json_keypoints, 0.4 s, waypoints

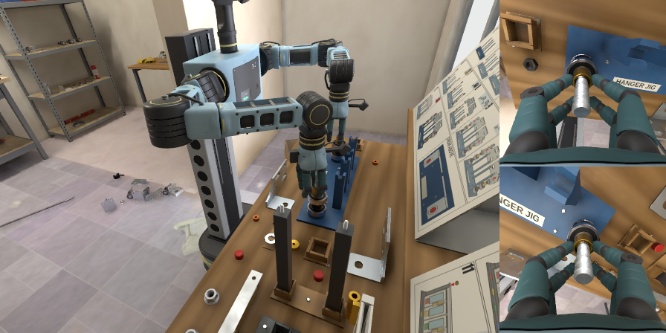R 439 -313 99, 0 0 -100, 50 -87 0, 21, tips 18 -18 131, 19 19 131, -19 16 130, -19 -16 130. L 440 -8 102, 0 0 -100, 17 -99 0, 22, tips 19 18 131, 19 -20 131, -19 -13 130, -19 16 130. Base. Camera 578 -853 543, -42 72 -55, 89 44 -10
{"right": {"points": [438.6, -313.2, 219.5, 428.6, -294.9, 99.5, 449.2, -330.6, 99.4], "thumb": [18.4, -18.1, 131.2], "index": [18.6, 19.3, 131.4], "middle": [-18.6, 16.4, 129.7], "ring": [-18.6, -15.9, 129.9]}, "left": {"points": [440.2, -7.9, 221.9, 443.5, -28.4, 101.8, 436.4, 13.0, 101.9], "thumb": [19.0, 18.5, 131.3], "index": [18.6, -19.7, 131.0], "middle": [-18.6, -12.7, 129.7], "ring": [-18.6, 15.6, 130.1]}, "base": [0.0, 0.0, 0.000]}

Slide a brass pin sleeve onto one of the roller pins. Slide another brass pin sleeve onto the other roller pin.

{"right": {"points": [438.5, -313.2, 219.7, 432.4, -301.4, 99.7, 445.4, -324.0, 99.7], "thumb": [18.4, -16.8, 130.4], "index": [18.6, 17.1, 130.3], "middle": [-18.6, 14.8, 129.6], "ring": [-18.6, -14.4, 129.6]}, "left": {"points": [439.7, -7.4, 222.4, 442.0, -20.7, 102.4, 437.3, 6.4, 102.4], "thumb": [19.0, 17.4, 130.3], "index": [18.6, -18.2, 130.1], "middle": [-18.6, -12.8, 129.5], "ring": [-18.6, 14.8, 129.7]}, "base": [0.0, -0.1, 0.000]}
